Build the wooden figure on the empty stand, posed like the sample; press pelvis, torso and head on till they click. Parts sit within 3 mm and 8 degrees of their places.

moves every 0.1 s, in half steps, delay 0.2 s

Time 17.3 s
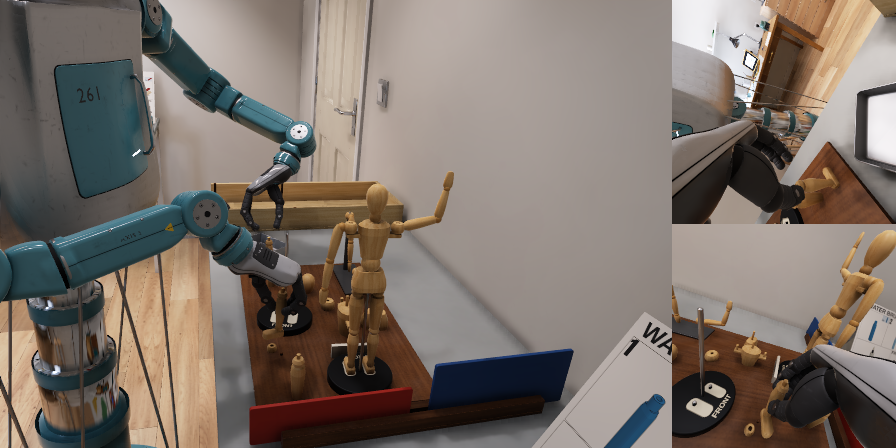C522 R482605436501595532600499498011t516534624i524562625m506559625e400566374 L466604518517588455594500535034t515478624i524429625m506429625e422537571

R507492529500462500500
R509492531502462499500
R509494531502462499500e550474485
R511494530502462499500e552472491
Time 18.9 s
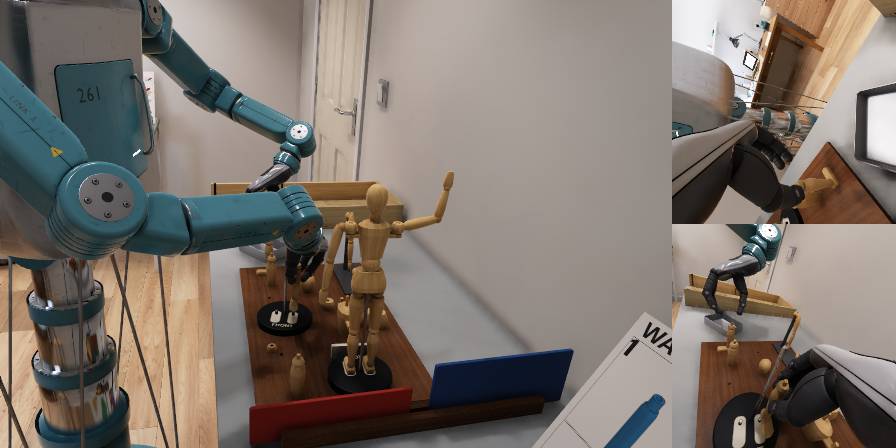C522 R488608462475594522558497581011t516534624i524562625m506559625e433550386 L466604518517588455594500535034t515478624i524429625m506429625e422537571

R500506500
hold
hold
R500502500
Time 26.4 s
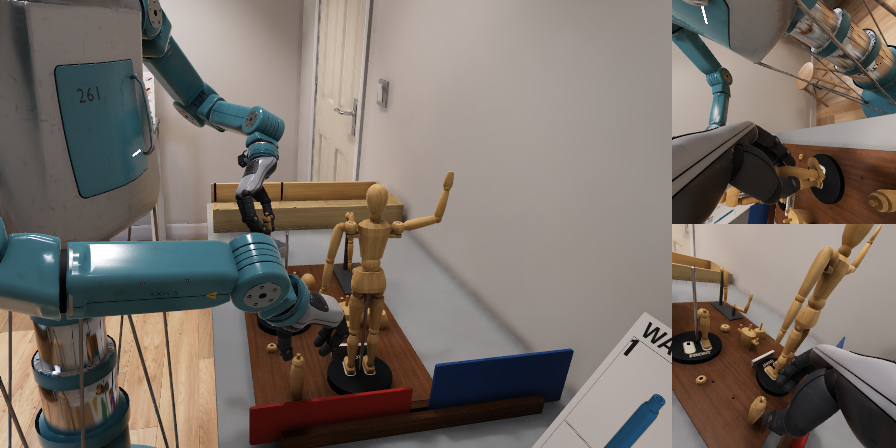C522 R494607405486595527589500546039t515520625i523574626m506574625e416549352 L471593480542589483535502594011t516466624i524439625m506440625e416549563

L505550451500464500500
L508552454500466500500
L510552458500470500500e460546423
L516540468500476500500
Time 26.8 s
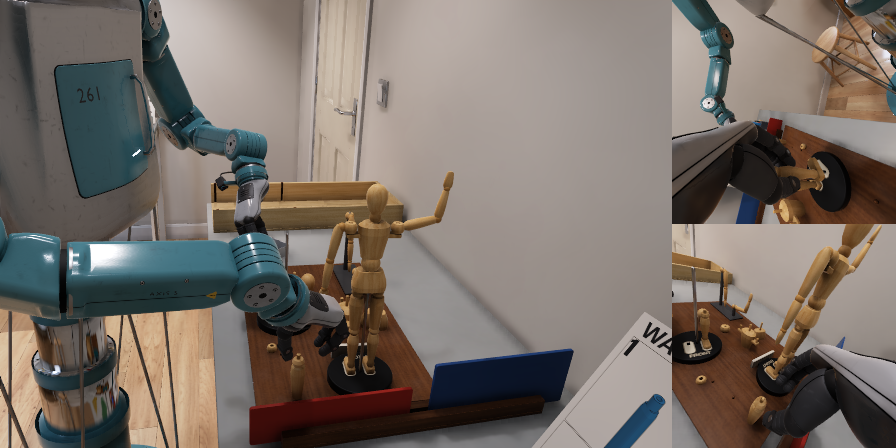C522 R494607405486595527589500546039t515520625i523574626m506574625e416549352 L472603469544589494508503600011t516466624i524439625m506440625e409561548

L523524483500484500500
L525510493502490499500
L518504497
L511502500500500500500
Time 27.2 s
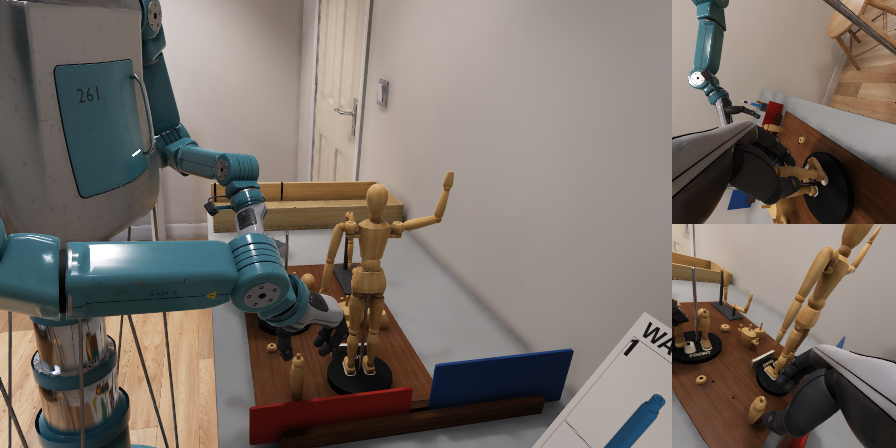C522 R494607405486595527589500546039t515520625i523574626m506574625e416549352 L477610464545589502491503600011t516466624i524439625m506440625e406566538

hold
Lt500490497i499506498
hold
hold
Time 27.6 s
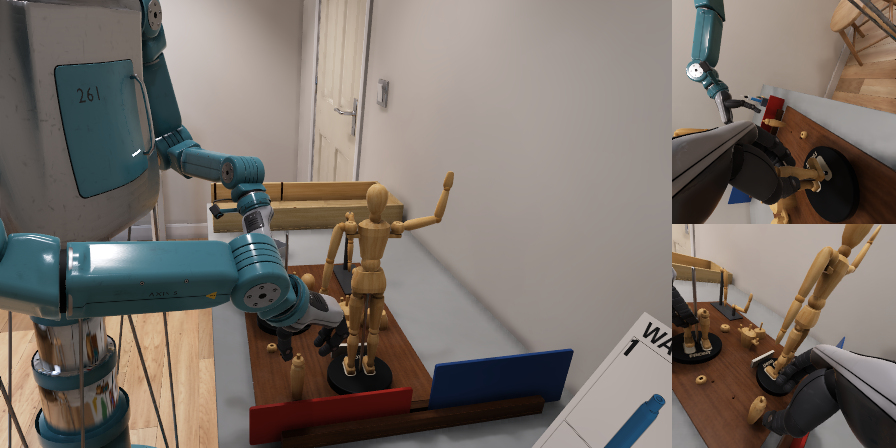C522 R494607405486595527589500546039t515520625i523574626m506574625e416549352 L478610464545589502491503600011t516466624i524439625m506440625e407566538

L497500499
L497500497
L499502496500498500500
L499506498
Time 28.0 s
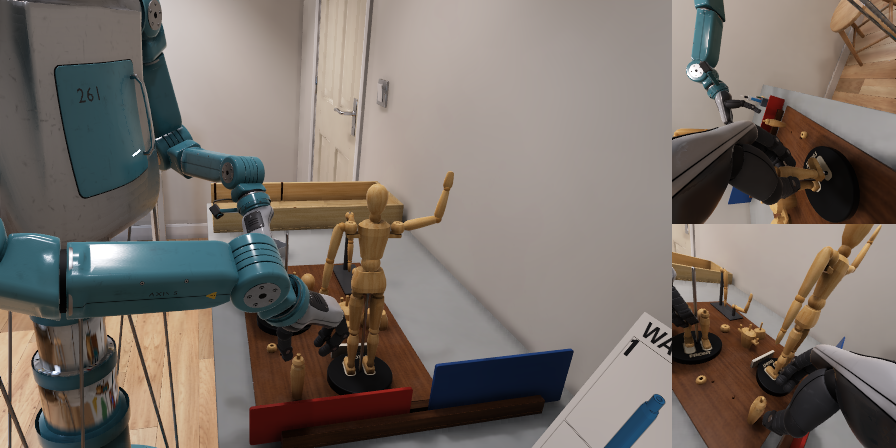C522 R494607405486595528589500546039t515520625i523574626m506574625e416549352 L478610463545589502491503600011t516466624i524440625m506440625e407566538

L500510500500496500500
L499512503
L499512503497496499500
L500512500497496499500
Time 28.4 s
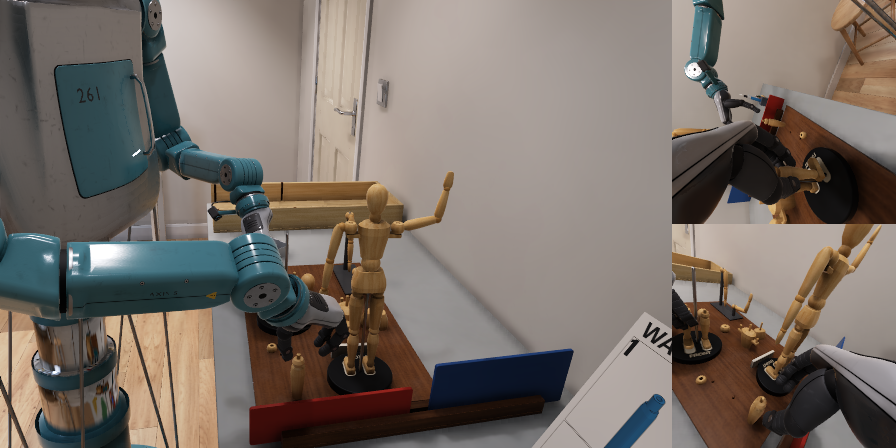C522 R494607405486595528589500546039t515520625i523574626m506574625e416549352 L478612463545589502489503599011t516466624i524440625m506440625e406567536

L500508500
L500504500
hold
hold
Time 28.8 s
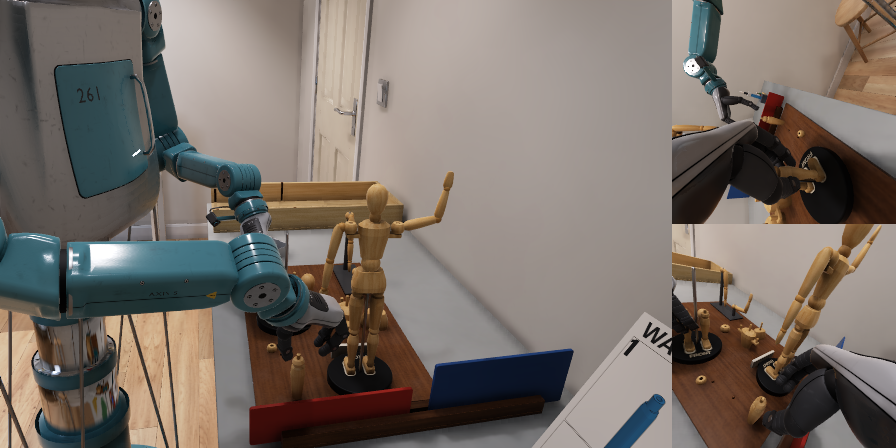C522 R494607405486595528589500546039t515520625i523574626m506574625e416549352 L478614463545589502487504599011t516466624i524440625m506440625e405567536

Lt501495499i499503499m500503499
Lt501500500i500500501m500501500
Lt500501500i500499500m500499500
Lt500501500i500498500m500498500
Lt500501500i500498500m500497500
Lt500502500i500497500m500497500
Lt500506500i500495500m500494500
Li500495500
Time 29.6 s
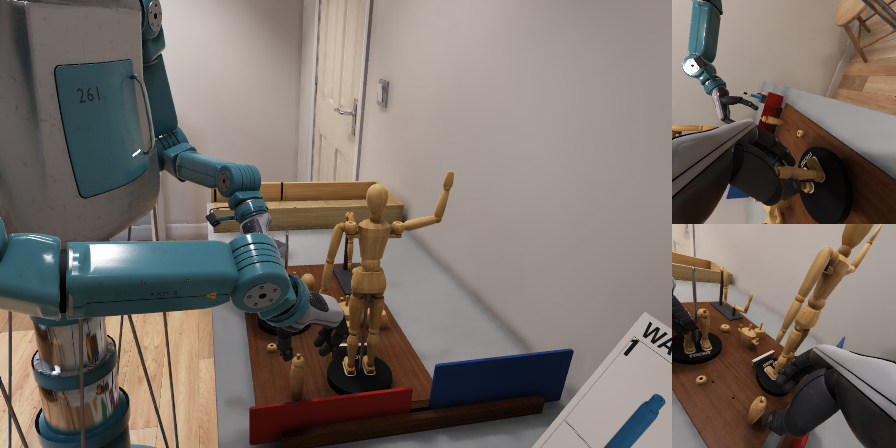C522 R494607405486595528589500546039t515520625i523574626m506574625e416549352 L478614463545589502487504599017t516469624i524437625m507436625e405567536

hold
hold
hold
hold
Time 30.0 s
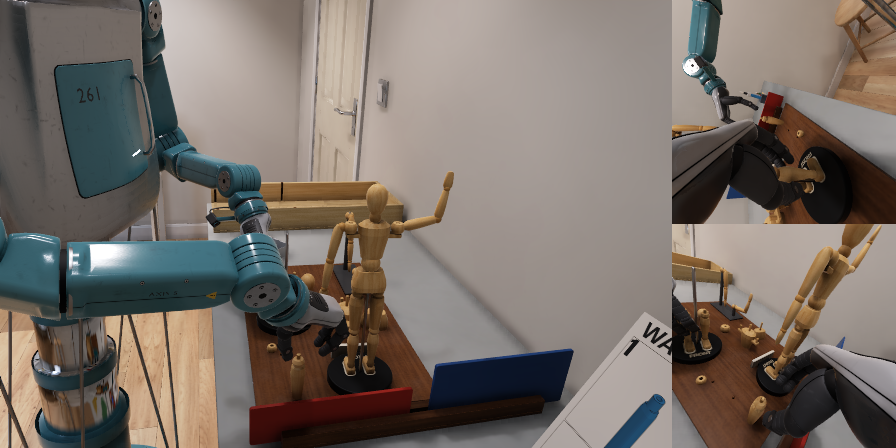C522 R494607405486595528589500546039t515520625i523574626m506574625e416549352 L478614463545589502487504599027t516474624i524432625m507432625e405567536

R497514503 L496492500
R493536511 L489478500
R493550515 L480464497500498500500
R493552515 L473454495500496500500
R493542511t500507500i500495500m500495500 L464448495502488499500t500505500i500495500m500495500
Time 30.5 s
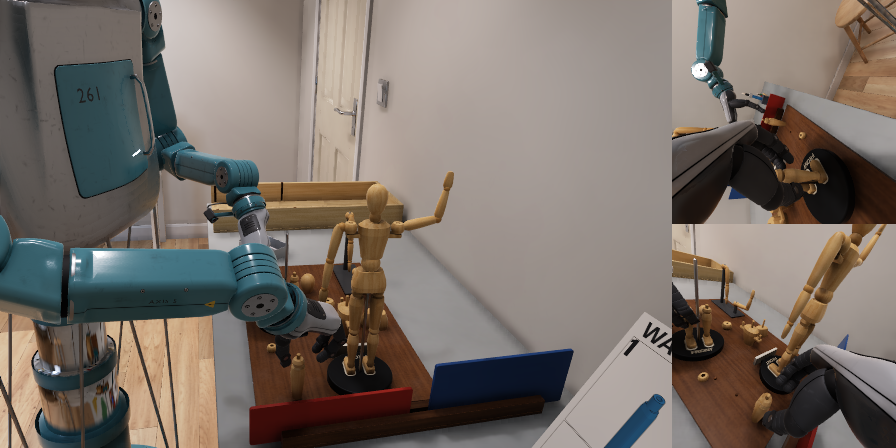C522 R493615407486595528589500546039t515520625i523574626m506574625e415551354 L475608463545589503486504599027t516474624i524432625m507432625e403567537

R495530508 L452446499504478499500t500506500i500494500
R498518505t500507500i500494500m500495500 L451454517504470499500m500496500e415502468
Rt500506500i500494500m500495500 L461470543503466497500
Rt500505500i500494500m500495500 L474488561503464497500
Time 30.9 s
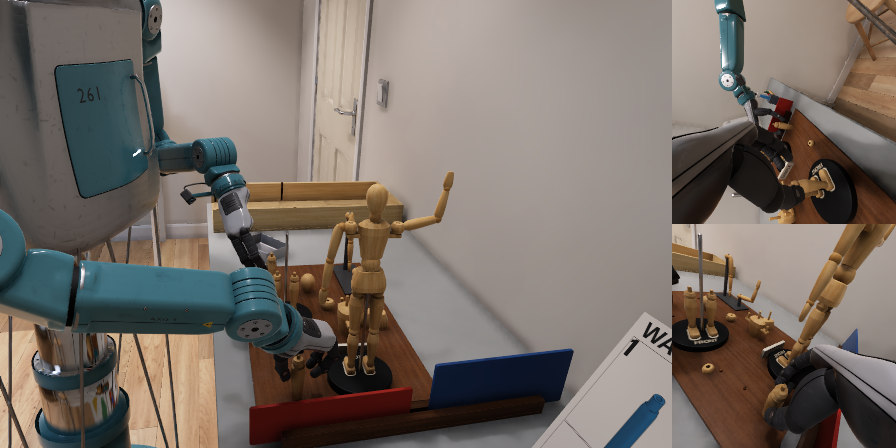C522 R492621409486595528589500546025t515528625i523568626m506569625e415553358 L465598465545589512470503595038t515480624i524426625m507427625e390568532

R500500500t500505500i500494500m500495500 L485504568503464497500
Rt500503500m500495500 L496516568504464499500
Rt500500499i500500499m500495500 L508524566503464501500
Rt500500499i500500499m500497500 L514532561503468501500e478494493
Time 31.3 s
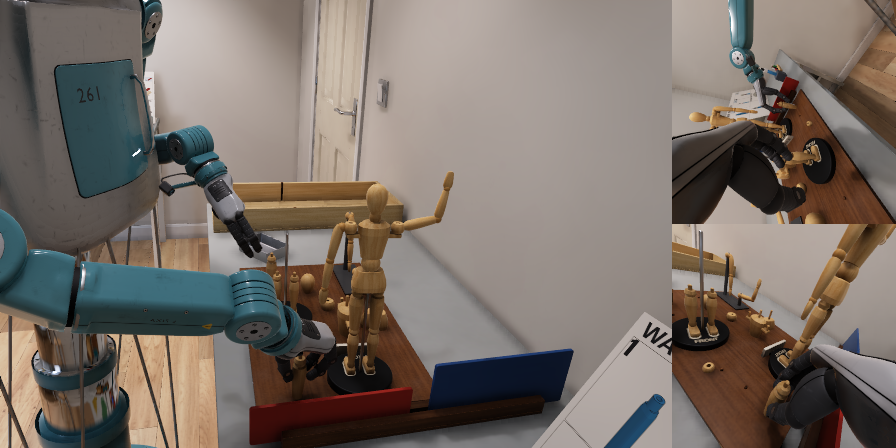C522 R492621409486595528589500546018t515531625i524563626m506563626e415553358 L463598479542588523448502586039t515480624i524426625m507426625e375564532

Rt501508498i500495499m500499499 L517534556503472501500e497496508
Rt501513497i499493499m500498498 L517534545502478499500e502498506
Rt501511498i499494499 L515530529502484499500e501502497
Rm500496498 L509522514e502504493
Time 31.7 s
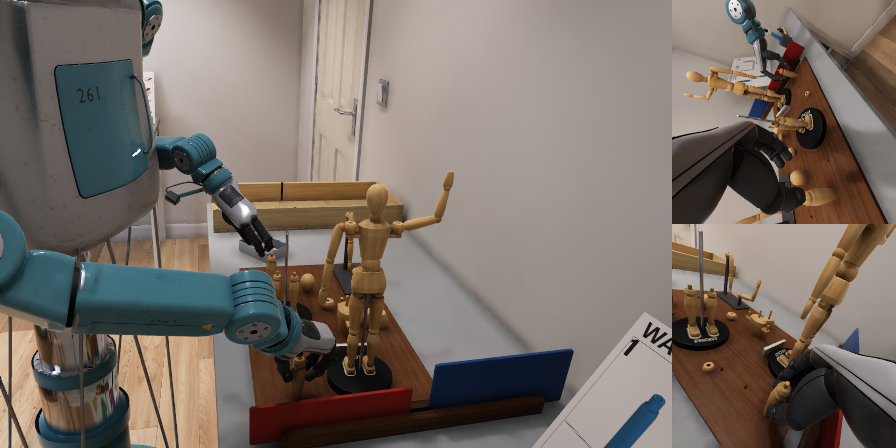C522 R492621409486595527589500546016t515531624i524563626m506562625e415553358 L466605491535588533431500573039t515480624i524426625m507426625e373563532

Ri499493498 L504510505e500502496
Rt501510497 L501504502500498500500e499500498
Le499500498
Rt501511497
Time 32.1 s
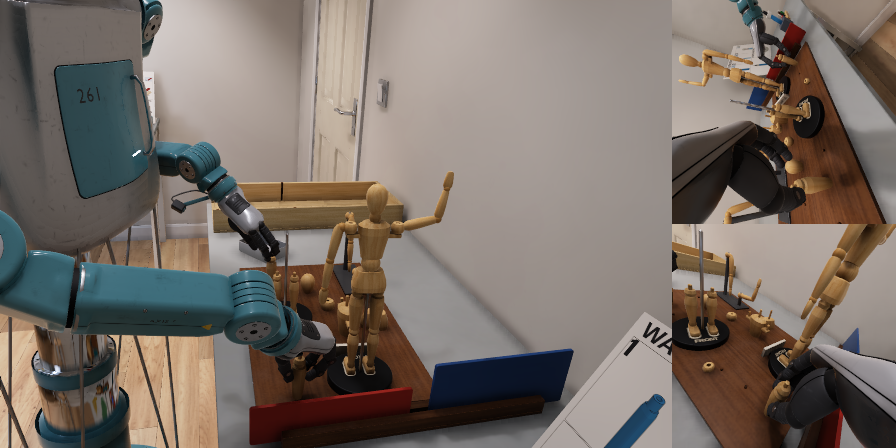C522 R492621409486595527589500546016t515532625i524562626m506562625e415553358 L467609493534588535429500570039t515480624i524426625m507426625e373563531

R500494500
R500482500
R496468500t502511497i499493498
R488456496
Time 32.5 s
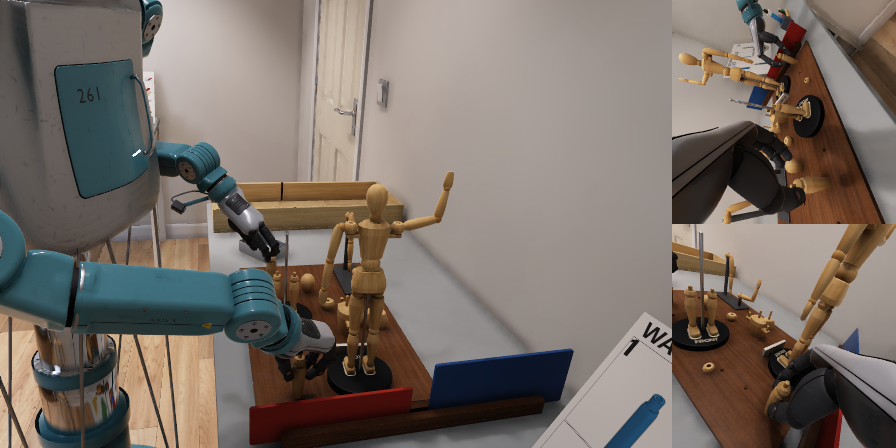C522 R492619409486595528589500546015t515532625i524563626m506562625e415553357 L467609493534588535428500570039t515480624i524426625m507426625e373563531

R473448502t502512497
R451444518i498492497m500495498
R443444541t502513496
R453446563
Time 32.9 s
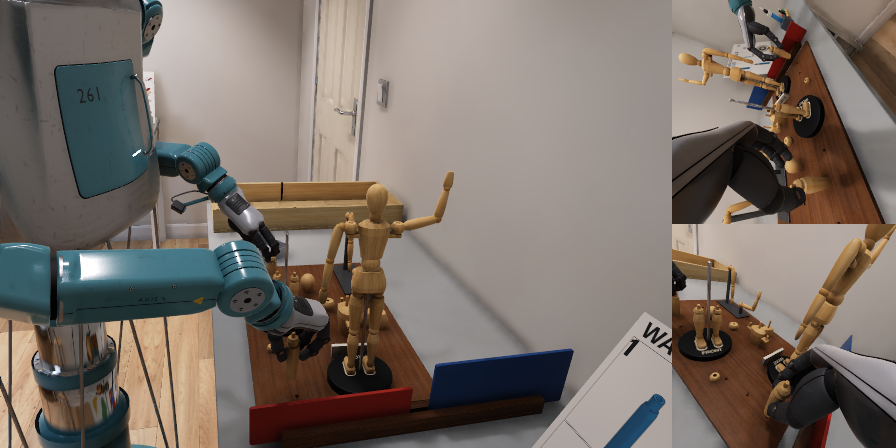C522 R485607411486595527589500546015t515532625i524562625m506562625e410551350 L467609493534588535428500570039t515480624i524426625m507426625e373563531

R470452580
R485458589
R500464590501496502500
R514472587500490500500
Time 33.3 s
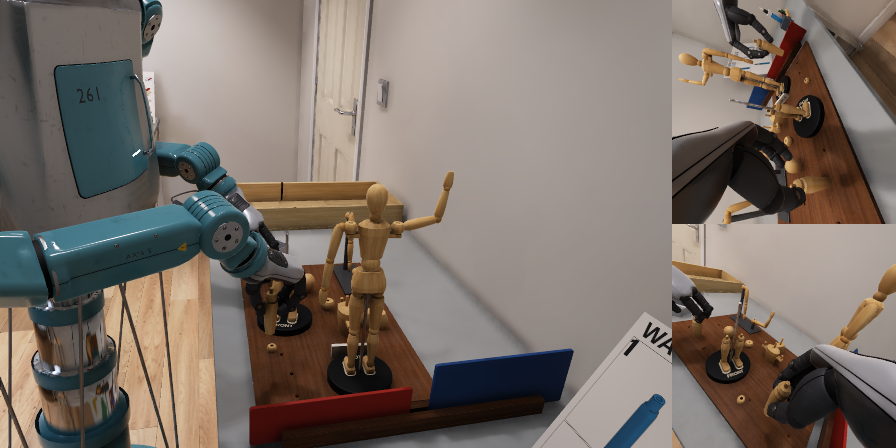C522 R479597428486595527589500546015t515532624i524562625m506562625e410554354 L467609493534588535428500570039t515480624i524426625m507426625e373563531

R522480580499482496500
R522488571497476493500
R523492560496470491500
R522494552497466493500
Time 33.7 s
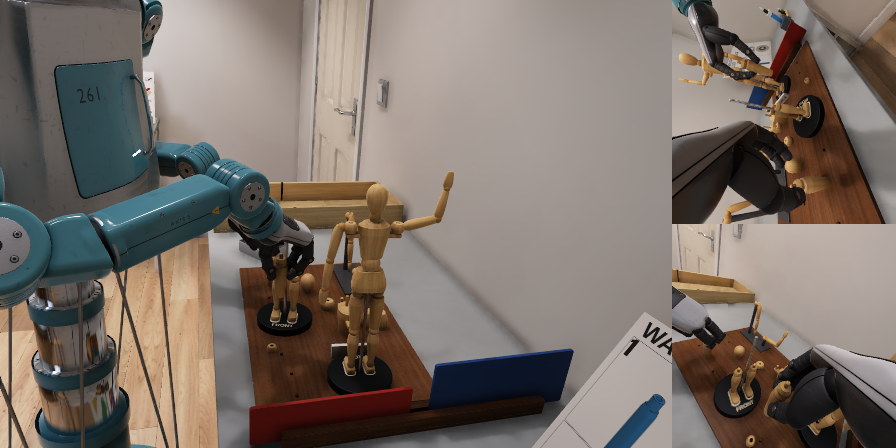C522 R483593445485596524581498559015t515532624i524562625m506562625e420554365 L467609493534588535428500570039t515480624i524426625m507426625e373563531

R521496543499466496500
R519498538500466500500
R519498533501466504500
R518498532502466506500
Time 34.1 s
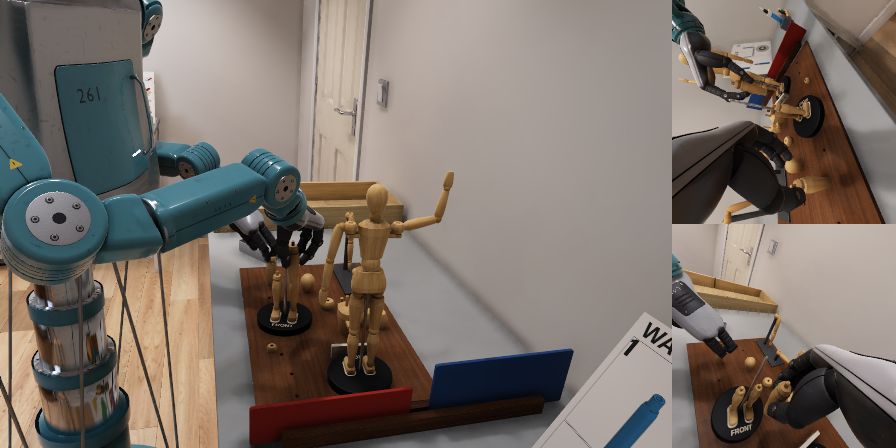C522 R487592453482597519566497575015t515532624i524562625m506562625e430550374 L467609493534588535428500570039t515480624i524426625m507426625e373563531

R515498533502468506500
R511498534504472505500
R502498529503476503500
R489498517500484500500
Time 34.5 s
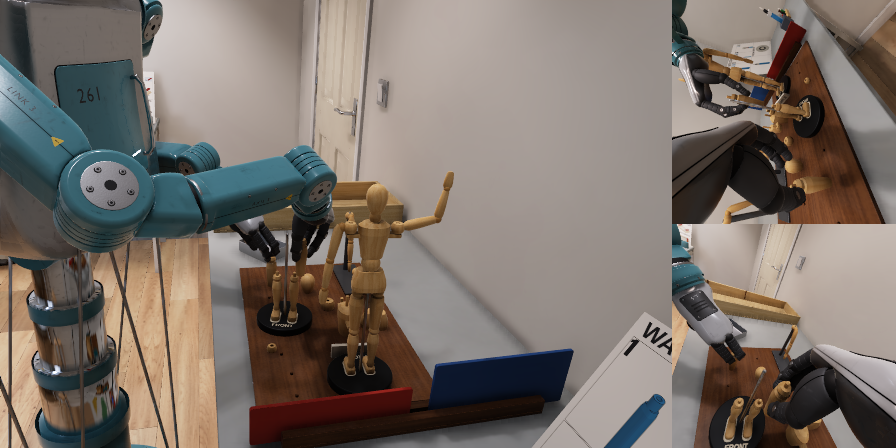C522 R490592461473595515544498590015t515532624i524562625m506562625e439544385 L467609493534588535428500570039t515480624i524426625m507426625e373563531

R481500507500490500500
R484500502
R490500502
hold
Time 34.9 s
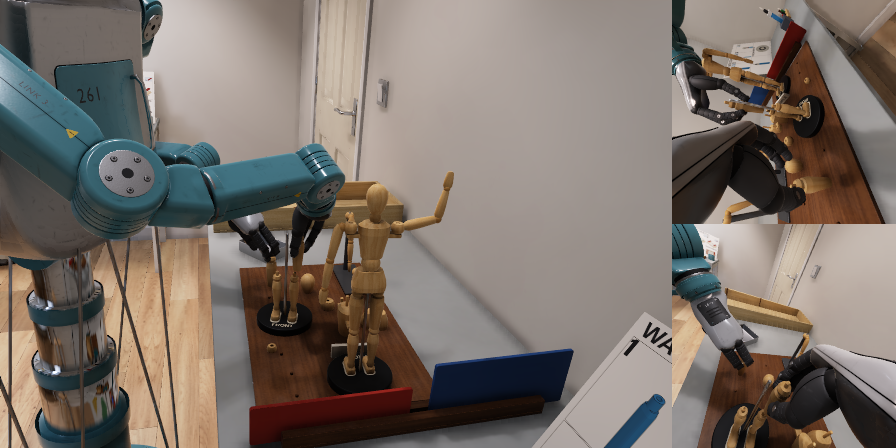C522 R487592462472595514538498593015t515532624i524562625m506562625e439544387 L467609493534588535428500570039t515480624i524426625m507426625e373563531

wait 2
R502500499
R502502499
R502504499
R500508500
R500510500499500498500
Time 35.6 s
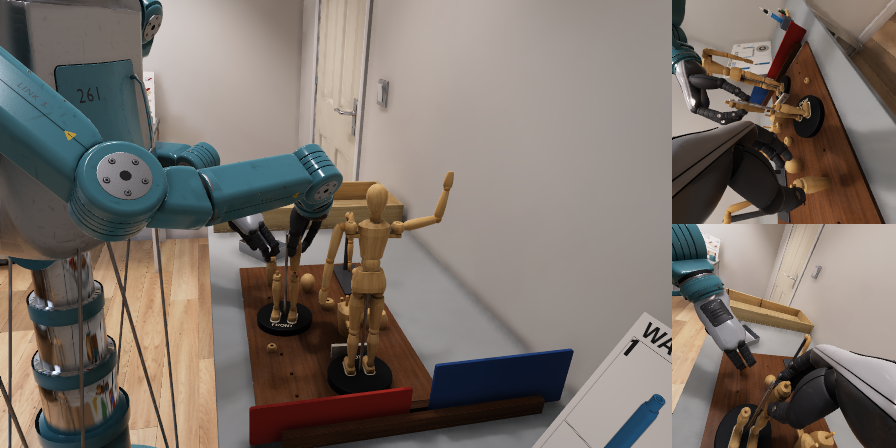C522 R487592462472595514538498592015t515532624i524562625m506562625e439544387 L467609493534588535428500570039t515480624i524426625m507426625e373563531

R500512500
R498512501
R498510501497500499500
R500508500
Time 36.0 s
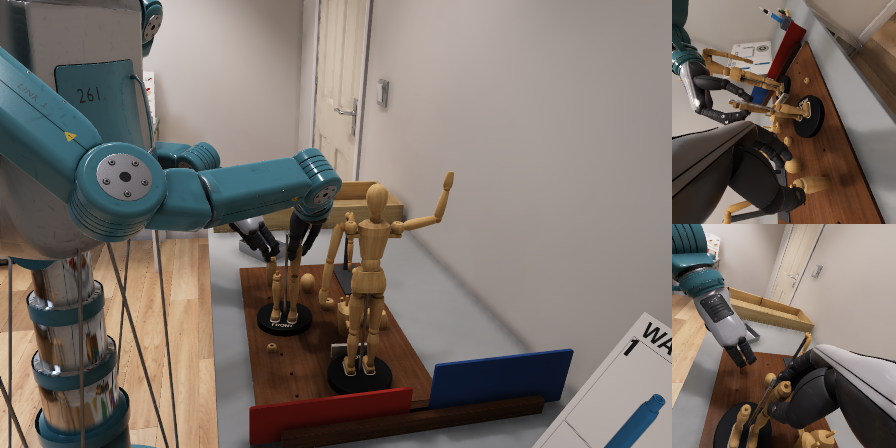C522 R487595462473595513538498592015t515532624i524562625m506562625e438545387 L467609493534588535428500570039t515480624i524426625m507426625e373563531

hold
hold
hold
Rt501506499i499495499m500498500
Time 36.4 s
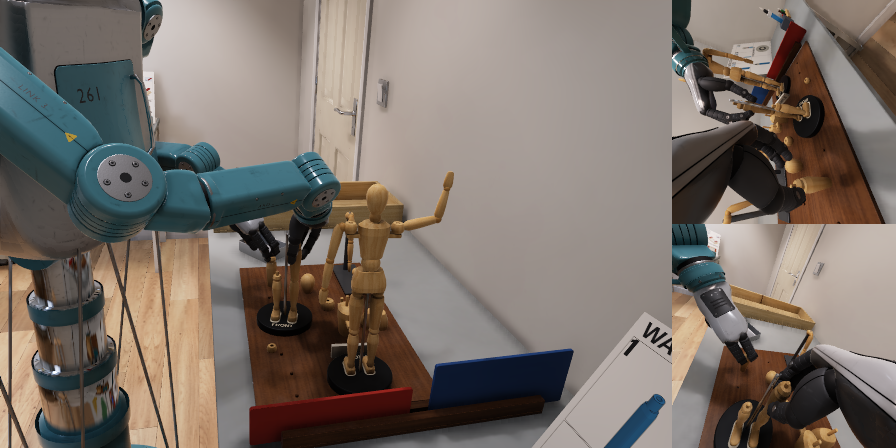C522 R487596462473596512538499593015t515532624i524562625m506562625e438545388 L467609493534588535428500570039t515480624i524426625m507426625e373563531

Rt499500500i500499500m500499500
Rt500499500i500501500m500501500
R500502500t500499500i500502500m500502500
Rt500499500i500502500m500503500
Rt500498500i500503500m500503500
Rt500492500i500507500m500507500
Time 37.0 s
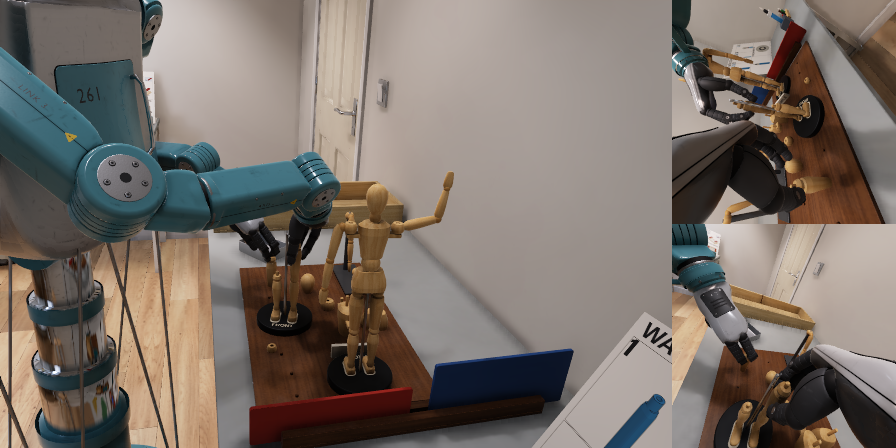C522 R487596462473596512538499592020t515530625i524565626m506564625e438545388 L467609493534588535428500570039t515480624i524426625m507426625e373563531

Rt500493500i500506500m500505500
Ri500503500
Rm500501500
hold
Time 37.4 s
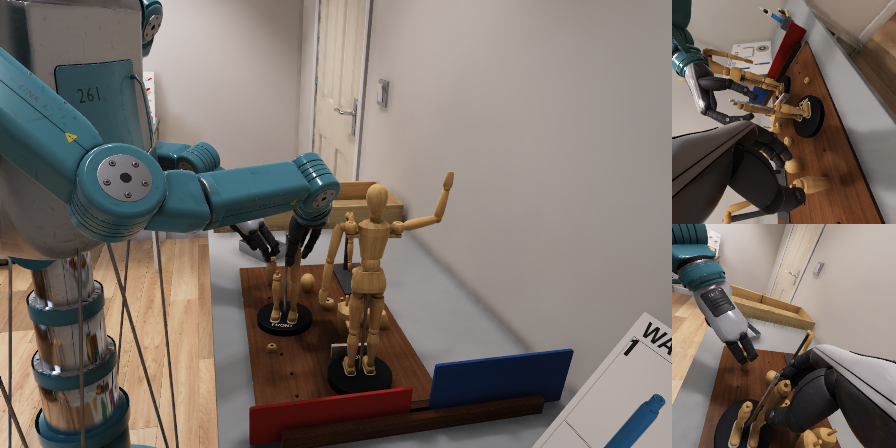C522 R487596462473596512538499592032t515523625i524571626m506570625e438545388 L467609493534588535428500570039t515480624i524426625m507426625e373563531

hold
R502492499 L503510503
R507476497 L511530511
R513462495501504502500 L517544517
R514452492503508501500e512482481 L520546518
